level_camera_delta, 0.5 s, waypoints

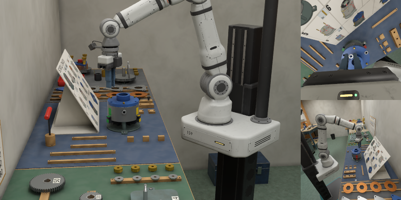R -157 431 1620, 0 100 1, 45 0 90, 15. Base. Camera 611, 0 29 96, 100 -1 0

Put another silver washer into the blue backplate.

R502544463499501500485 B500500500
